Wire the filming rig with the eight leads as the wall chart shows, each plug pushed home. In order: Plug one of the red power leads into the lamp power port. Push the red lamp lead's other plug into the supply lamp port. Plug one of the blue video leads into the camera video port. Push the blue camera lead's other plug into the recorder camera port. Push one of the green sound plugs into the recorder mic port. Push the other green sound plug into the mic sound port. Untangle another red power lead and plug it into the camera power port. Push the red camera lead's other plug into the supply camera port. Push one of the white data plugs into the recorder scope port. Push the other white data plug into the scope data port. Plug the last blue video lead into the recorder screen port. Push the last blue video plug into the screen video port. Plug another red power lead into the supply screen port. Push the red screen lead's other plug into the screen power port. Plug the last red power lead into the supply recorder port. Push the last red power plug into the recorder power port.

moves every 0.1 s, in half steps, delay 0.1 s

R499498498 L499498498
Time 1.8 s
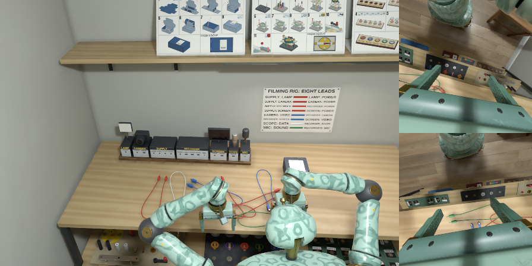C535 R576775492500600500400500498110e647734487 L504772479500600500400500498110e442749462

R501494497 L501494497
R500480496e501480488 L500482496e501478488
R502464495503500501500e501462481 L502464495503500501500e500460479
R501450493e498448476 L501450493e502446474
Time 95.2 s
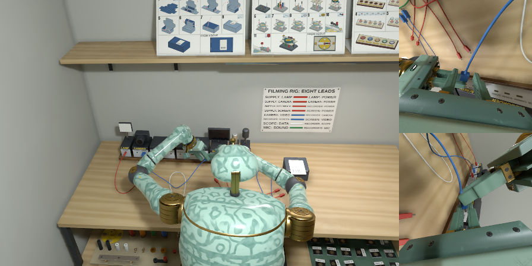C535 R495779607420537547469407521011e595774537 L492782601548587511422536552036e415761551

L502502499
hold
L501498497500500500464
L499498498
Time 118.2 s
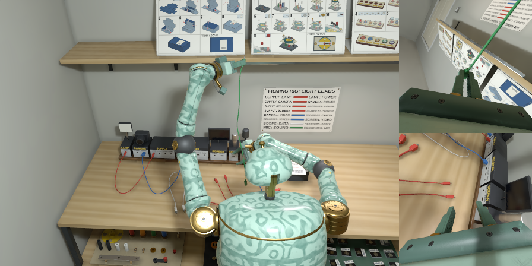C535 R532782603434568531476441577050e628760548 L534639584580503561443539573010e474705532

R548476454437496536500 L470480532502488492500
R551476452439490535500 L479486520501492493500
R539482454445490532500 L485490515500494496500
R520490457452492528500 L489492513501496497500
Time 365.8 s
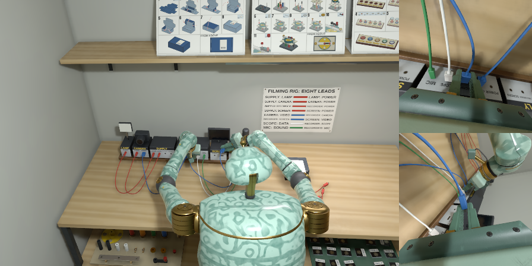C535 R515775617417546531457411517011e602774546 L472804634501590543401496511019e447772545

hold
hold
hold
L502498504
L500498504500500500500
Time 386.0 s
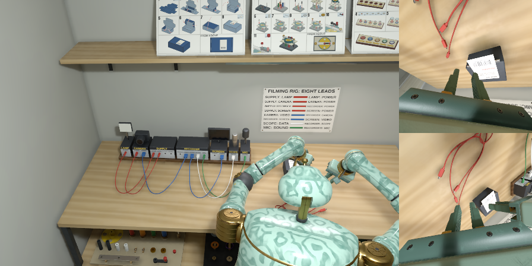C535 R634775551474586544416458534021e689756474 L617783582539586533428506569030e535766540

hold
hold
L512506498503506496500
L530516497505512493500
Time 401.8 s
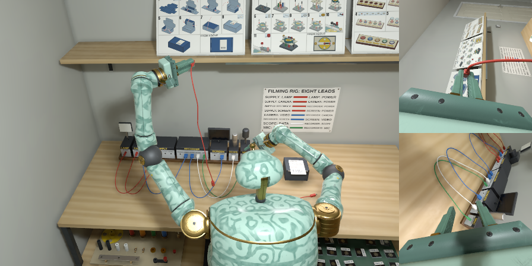C535 R543769597433571523447433552050e635759540 L481630562582488556503599517011e440706517

B514519543
B512516536
B510512527
B506508518
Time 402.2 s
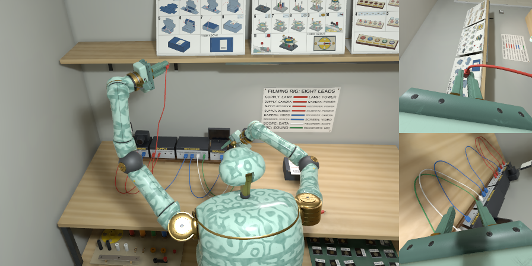C535 R516769601431571515441433545050e613759557 L459630559575488565501599517011e423706509

B503503509
hold
hold
hold
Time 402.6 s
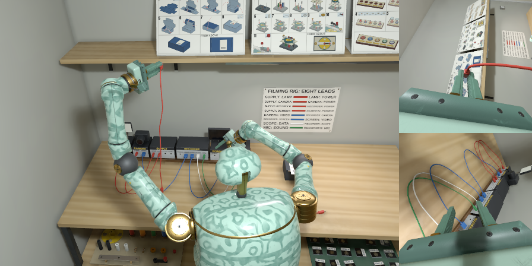C535 R511769602431571513440433544050e607759561 L455630559573488567500599517011e418706506

hold
hold
hold
hold
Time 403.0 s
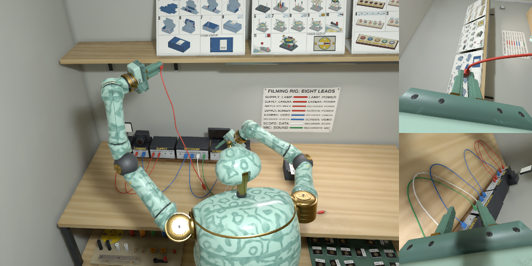C535 R511769602431571513440433544050e607759561 L455630559573488567500599517011e418706506

hold
hold
hold
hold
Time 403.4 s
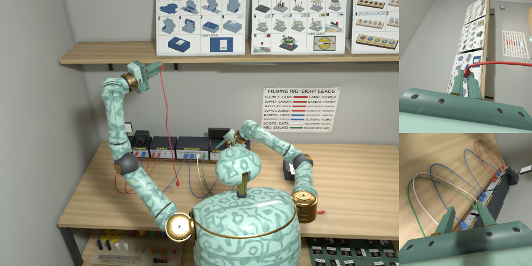C535 R511769602431571513440433544050e607759561 L455630559573488567500599517011e418706506

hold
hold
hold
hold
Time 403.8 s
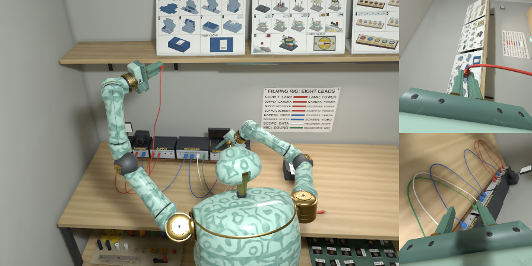C535 R511769602431571513440433544050e607759561 L455630559573488567500599517011e418706506

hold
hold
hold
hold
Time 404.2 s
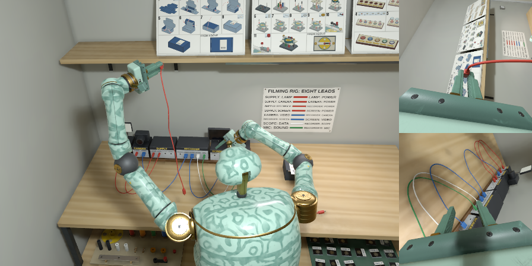C535 R511769602431571513440433544050e607759561 L455630559573488567500599517011e418706506

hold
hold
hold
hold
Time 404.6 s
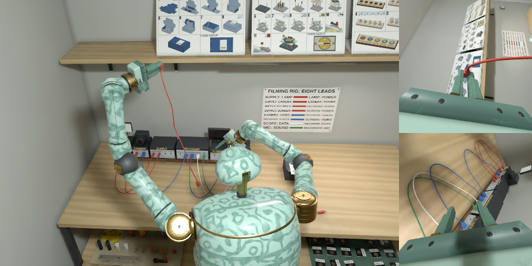C535 R511769602431571513440433544050e607759561 L455630559573488567500599517011e418706506

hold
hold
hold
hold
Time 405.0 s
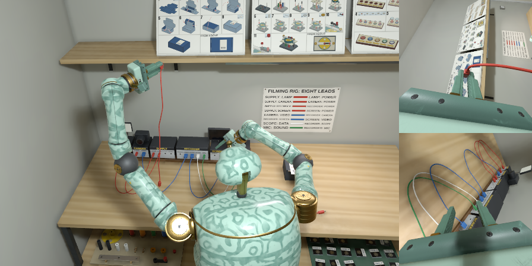C535 R511769602431571513440433544050e607759561 L455630559573488567500599517011e418706506

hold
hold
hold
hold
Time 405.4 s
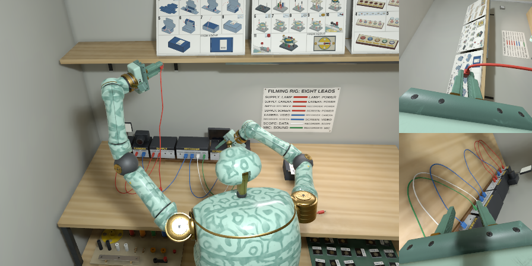C535 R511769602431571513440433544050e607759561 L455630559573488567500599517011e418706506

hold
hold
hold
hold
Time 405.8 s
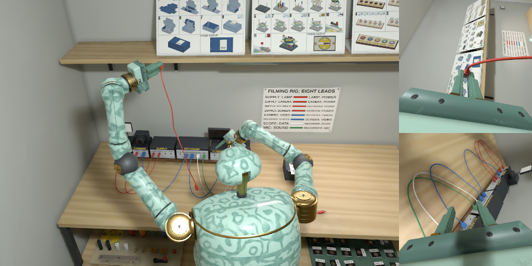C535 R511769602431571513440433544050e607759561 L455630559573488567500599517011e418706506

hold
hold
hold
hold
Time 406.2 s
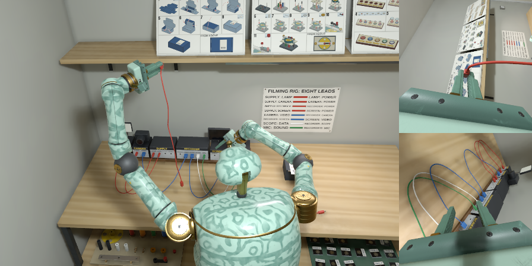C535 R511769602431571513440433544050e607759561 L455630559573488567500599517011e418706506

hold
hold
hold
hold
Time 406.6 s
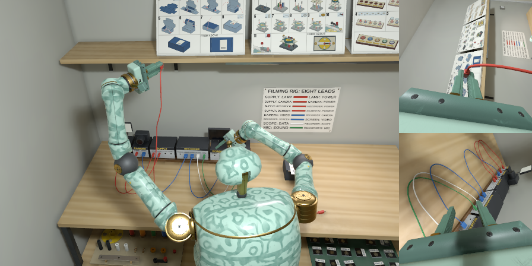C535 R511769602431571513440433544050e607759561 L455630559573488567500599517011e418706506

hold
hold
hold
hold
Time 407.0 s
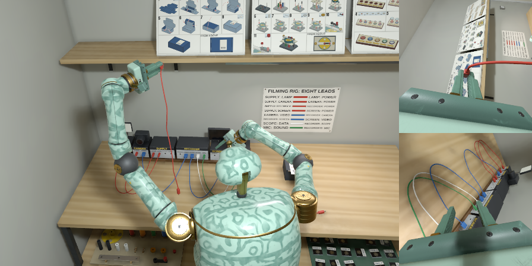C535 R511769602431571513440433544050e607759561 L455630559573488567500599517011e418706506

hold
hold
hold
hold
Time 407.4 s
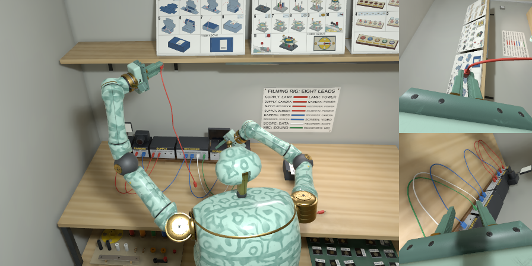C535 R511769602431571513440433544050e607759561 L455630559573488567500599517011e418706506

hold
R493504490492502502500 L514504509501502502500
R482508475481504503500 L531512524502506504500
R467516456462508509500 L557526551505512509500
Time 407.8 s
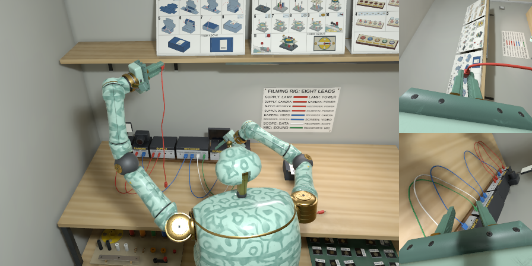C535 R510770600430571511441434547050e607760561 L457630560574489566500599517011e419706507

R456520439446512513500 L575534569507516512500
R458520434435510514500 L577534568504514512500
R466510437432506514500 L563528555503510510500
R478502442430502508500 L544518535502508508500
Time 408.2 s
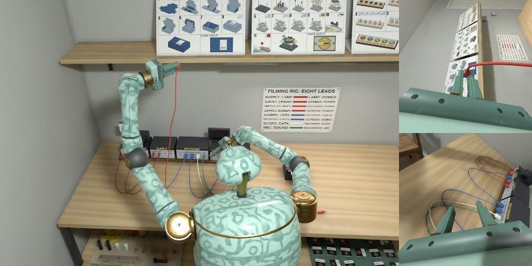C535 R502774588424564488450455574050e604763561 L471637574581493558494598520011e426709516

R485498447431498503500 L527512522501506506500
R479502448440496503500 L516508514
R465510448451496501500 L512506510501502502500
R465514460470498500500 L506502503
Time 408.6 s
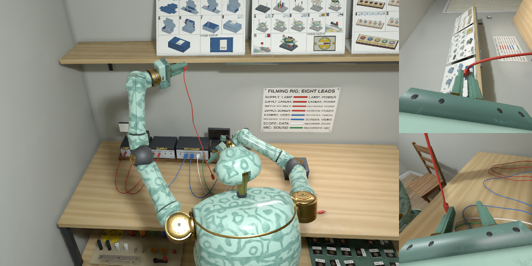C535 R497774577423550460450492586050e599766562 L477640579584496555491597522011e431708520

R473514476487500500500
R486506487
R495502496
hold
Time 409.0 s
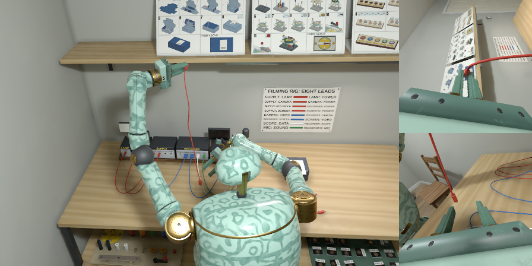C535 R492776573423545455449500586050e595769561 L478640579584496554491597522011e432709520

hold
hold
hold
hold
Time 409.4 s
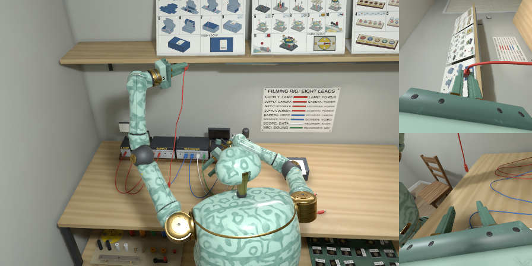C535 R492777573423545455449500586050e595770561 L477640579584496554491597522011e432709520

hold
hold
hold
hold
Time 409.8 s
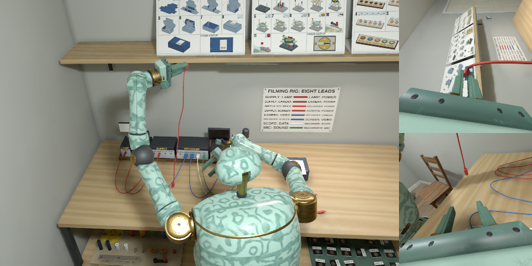C535 R492777573423545455449500586050e595770561 L477640579584496554491597522011e432709520

hold
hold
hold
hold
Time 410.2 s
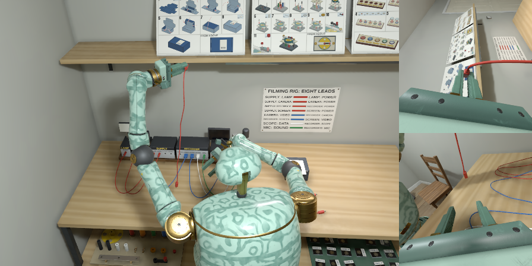C535 R492777573423545455449500586050e595770561 L477640579584496554491597522011e432709520

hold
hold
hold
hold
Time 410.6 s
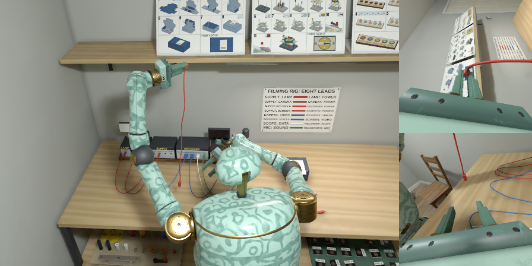C535 R492777573423545455449500586050e595770561 L477640579584496554491597522011e432709520

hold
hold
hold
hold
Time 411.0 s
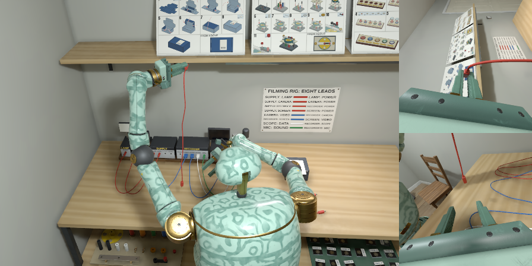C535 R492777573423545455449500586050e595770561 L477640579584496554491597522011e432709520

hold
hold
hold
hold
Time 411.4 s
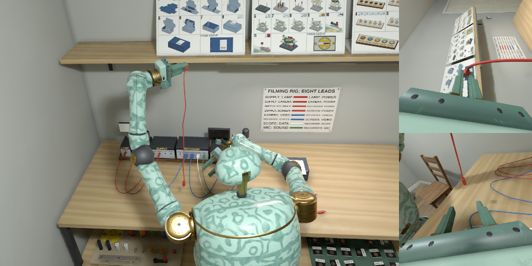C535 R492777573423545455449500586050e595770561 L477640579584496554491597522011e432709520

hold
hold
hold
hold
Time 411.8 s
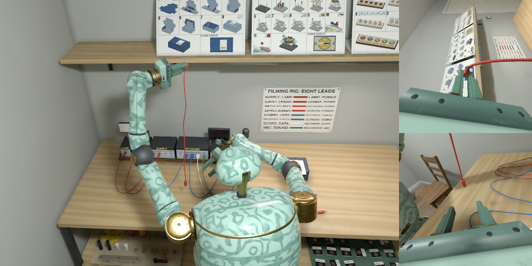C535 R492777573423545455449500586050e595770561 L477640579584496554491597522011e432709520

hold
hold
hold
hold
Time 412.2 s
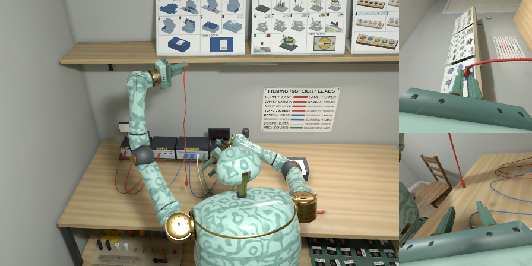C535 R492777573423545455449500586050e595770561 L477640579584496554491597522011e432709520

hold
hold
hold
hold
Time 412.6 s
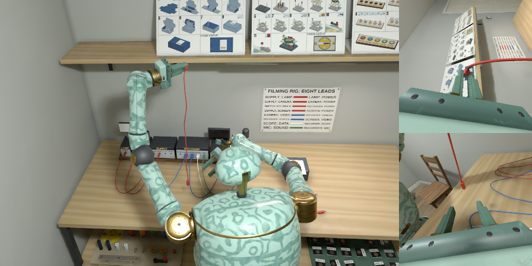C535 R492777573423545455449500586050e595770561 L477640579584496554491597522011e432709520

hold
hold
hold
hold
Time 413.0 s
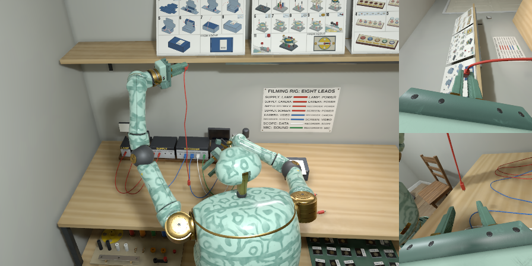C535 R492777573423545455449500586050e595770561 L477640579584496554491597522011e432709520

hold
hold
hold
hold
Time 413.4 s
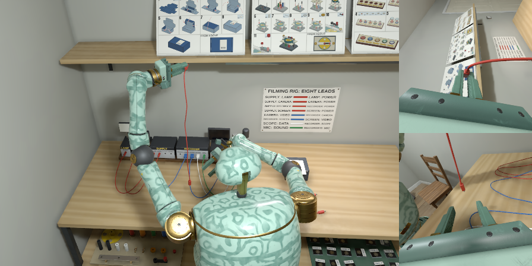C535 R492777573423545455449500586050e595770561 L477640579584496554491597522011e432709520

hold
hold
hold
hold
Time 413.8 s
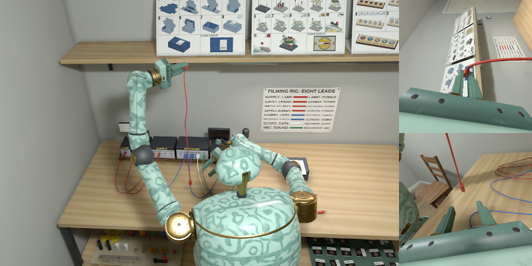C535 R492777573423545455449500586050e595770561 L477640579584496554491597522011e432709520

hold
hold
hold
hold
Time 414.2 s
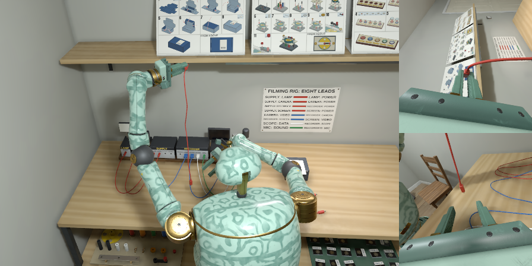C535 R492777573423545455449500586050e595770561 L477640579584496554491597522011e432709520

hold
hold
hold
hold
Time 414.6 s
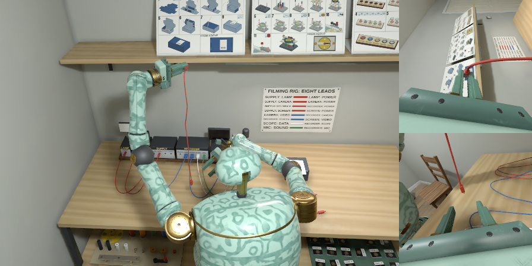C535 R492777573423545455449500586050e595770561 L477640579584496554491597522011e432709520

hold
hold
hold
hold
R494500494
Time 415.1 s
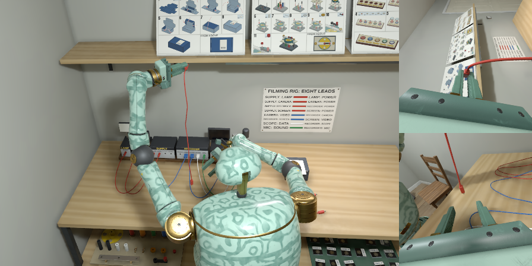C535 R492777573423545455449500586050e595770561 L477640579584496554491597522011e432709520

R486500487503500501500
R472504477505500502500
R461508469505500502500
R453510464505500502500
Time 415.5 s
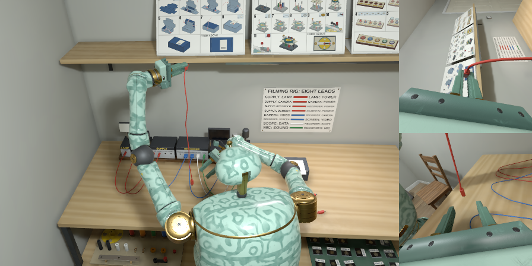C535 R488777570423546456449498586050e594770561 L478640579584496554491597522011e432709520

R454510465506500503500
R454512465
R455514467504500503500
R458514473
